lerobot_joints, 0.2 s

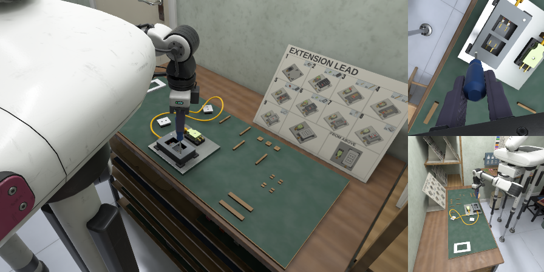R joints -57 109 68 138 -119 -92 -16, 514 -84 175, -1 4 -100, 94 35 1, 22. Torso joints 553. Base. Camera -12 -348 636, 71 26 -65, 37 -93 2
{"j1.pos": -56.6, "j2.pos": 109.0, "j3.pos": 68.1, "j4.pos": 137.8, "j5.pos": -118.9, "j6.pos": -92.1, "j7.pos": -15.5, "grip.pos": 20, "t1.pos": 553.1, "forward.pos": 0.0, "left.pos": 0.0, "turn_left.pos": 0.0}

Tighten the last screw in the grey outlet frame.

{"j1.pos": -57.4, "j2.pos": 110.2, "j3.pos": 68.7, "j4.pos": 137.3, "j5.pos": -120.0, "j6.pos": -90.7, "j7.pos": -44.9, "grip.pos": 11, "t1.pos": 553.0, "forward.pos": -0.1, "left.pos": 0.0, "turn_left.pos": 0.0}
